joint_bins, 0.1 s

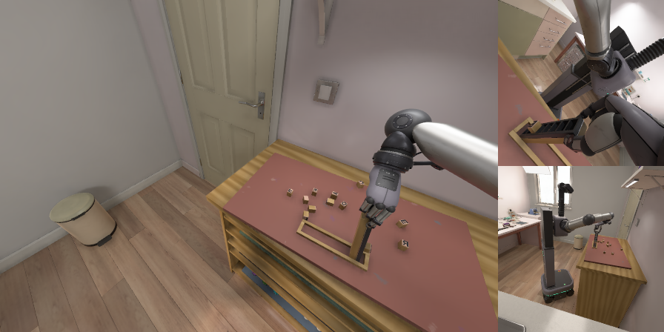R joints 150 60 37 93 -32 -114 -120, 358 -273 1035, -2 1 -100, -85 53 2, 17, tips 12 19 105, 12 59 105, 5 38 53, -8 36 47. Torso joints 691. Base. Head 0 40. Camera 136 -2 1373, 76 0 -64, 0 -100 0

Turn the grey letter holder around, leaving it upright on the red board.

127 127 128 127 129 129 128 5 128 127 128 128 130 128 128 128 128 128 128 128 128 128 128 128 128 128
